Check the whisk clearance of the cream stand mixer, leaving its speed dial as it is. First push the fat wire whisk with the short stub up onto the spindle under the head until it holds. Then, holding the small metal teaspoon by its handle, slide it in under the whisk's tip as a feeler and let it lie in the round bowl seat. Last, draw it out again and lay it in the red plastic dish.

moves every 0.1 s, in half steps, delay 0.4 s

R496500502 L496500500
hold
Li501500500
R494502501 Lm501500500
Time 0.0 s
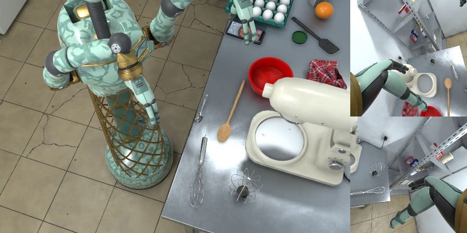C563 R473733375500600500545500411080t513490603i518589604m503590605e412715400 L538720431500600500455500589081t513510603i518411604m503411605e489711447

Li502500500m502500500
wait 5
L496500500500502500500
L497504492496506500500
L498512476490516503500
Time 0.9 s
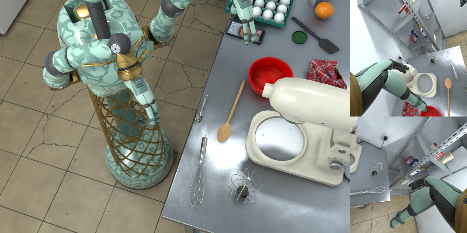C563 R473733375500600500545500411080t513490603i518589604m503590605e412715400 L538720431500600500455500589081t513510603i520411604m505411605e489711447

L498518458484526506500
L499524444479534508500
L497530430471540509500
L492532418461546512500
L485532411453548515500
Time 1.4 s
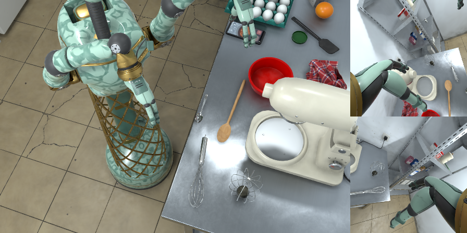C563 R473733375500600500545500411080t513490603i518589604m503590605e412715400 L538722427498600495463504593081t513510603i520411604m505411605e491712447

L479530408443546518500
L475524406432540523500
L475518408424532528500
L480512416421518532500
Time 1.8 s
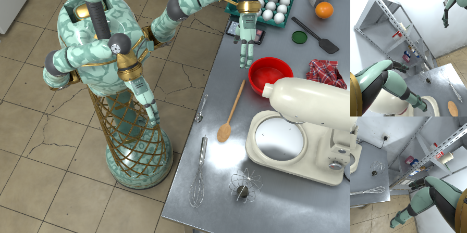C563 R473733375500600500545500411080t513490603i518589604m503590605e412715400 L537729409485595474492525596081t513510603i520411604m505411605e496714444

L487510425421504538500
L500510436424490546500
L513516445431476551500
L524530455443462556500
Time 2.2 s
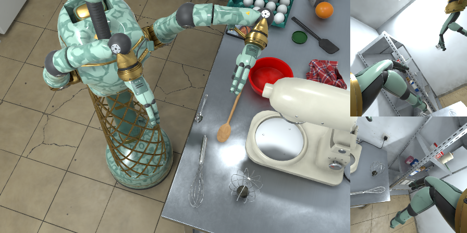C563 R473733375500600500545500411080t513490603i518589604m503590605e412715400 L532733387457567439508570571081t513510603i520411604m505411605e503719440

L529546465458454562500e530540481
L529562471474450565500e531540487
L526580477490448565500e527538489
L515594485504452566500e523538490
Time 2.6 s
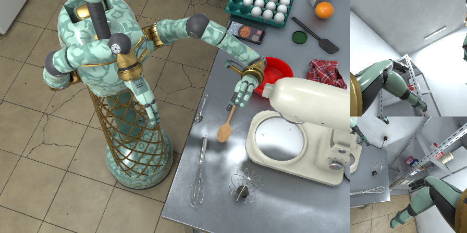C563 R473733375500600500545500411080t513490603i518589604m503590605e412715400 L534734372453507412472593523081t513510603i520411604m505411605e509727436

L501600490516458565500e521534492
L494594497522462560500e518528494
L486582503526464556500e514524497
L479574508529470551500e512520501
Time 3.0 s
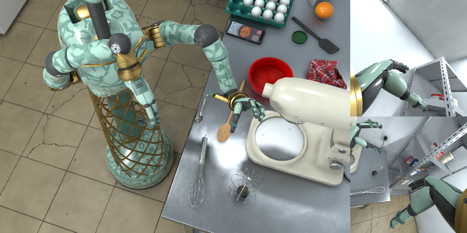C563 R473733375500600500545500411080t513490603i518589604m503590605e412715400 L542749366494479402428569489081t513510603i520411604m505411605e515734434

L471568511529480545500e510516501
L465558513528486541500e508514501
L463550512528490535500e508512501
L463540512523496528500e508512501
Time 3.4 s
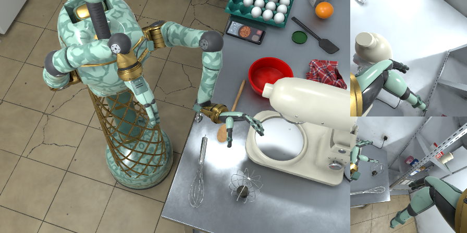C563 R473733375500600500545500411080t513490603i518589604m503590605e412715400 L541769365528501404410534474081t513510603i520411604m505411605e519739434

L467530509518498522500e506508501
L475520509514500517500
L484510506507502509500
L492502503
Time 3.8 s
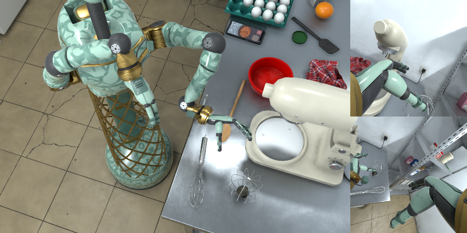C563 R473733375500600500545500411080t513490603i518589604m503590605e412715400 L535783368534530411406513469081t513510603i520411604m505411605e520741434

hold
hold
hold
hold
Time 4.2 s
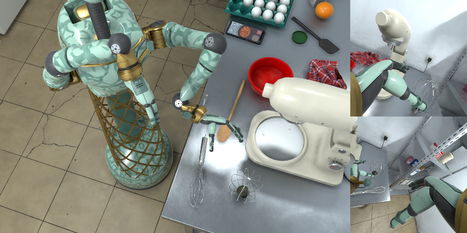C563 R473733375500600500545500411080t513490603i518589604m503590605e412715400 L530787369530540413405506470081t513510603i520411604m505411605e521742435

L496498502
L494498503
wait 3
R496504502 L496502502
R496514502e506516497 L496512502e502518498
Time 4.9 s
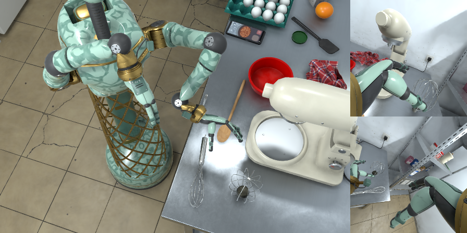C563 R473733375500600500545500411080t513490603i518589604m503590605e412715400 L530787369530540413405506470081t513510603i520411604m505411605e521741435

R496528500e508534497 L496528500e500534498
R496542500e504544496 L498542500e500544496
R496554500e497544492 L498550500e499548494
R494548501e500542496 L496546502e500546496
R494542503e504544498 L496542502e500544498
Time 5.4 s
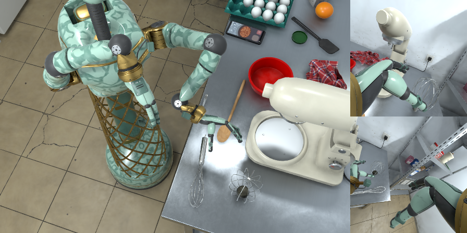C563 R473736375500600500545500411080t513490603i518589604m503590605e412718400 L530790369530540413405506470081t513510603i520411604m505411605e521745434

R496542504e506544497 L496540502e500544498
R496540502e506544497 L496538502e500542498
R496538502e508544499 L496536502e500540498
R496540500e506544497 L496538502e500542498
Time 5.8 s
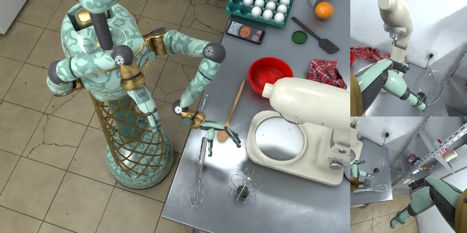C563 R473747375500600500545500411080t513490603i518589604m503590605e411727399 L530801369530540413405506470081t513510603i520411604m505411605e521755434

R496538500e506544497 L498536500e500542498
R494526501e512542503 L498526500e500534504
Re512526503 Le500518502
hold
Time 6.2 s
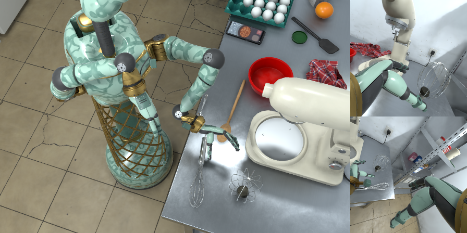C563 R473754375500600500545500411080t513490603i518589604m503590605e411733399 L530808370530540413405506470081t513510603i520411604m505411605e521761434

hold
R496502502
hold
L500502500t500496501i500508501m500505500
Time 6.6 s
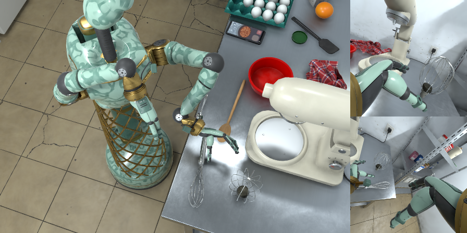C563 R473759375500600500545500411080t513490603i518589604m503590605e412741400 L530813369530540413405506470081t513510603i520411604m505411605e521767435

L510508497500504500500t500489501i500515501m500512500
L523516490496512502500t500489501m500512500
L542530482492520503500t500487500i500510500m500512500
L556540476490526503500t500494500m500505500
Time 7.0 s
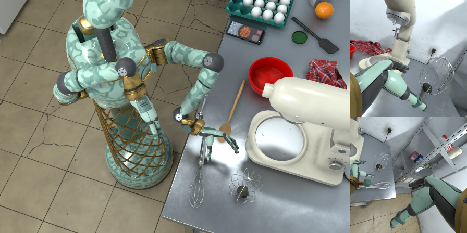C563 R473759375500600500545500411080t513490603i518589604m503590605e412741400 L530813369530540413405506470081t513510603i520413605m505411605e521768435

L560544472490528505500t500495500m500505500
L553544471492524505500t500494500i500503500
L535542466496516502500t501481499i500509500m500509499
L516538460498508500500t500493500i500503500m500503500
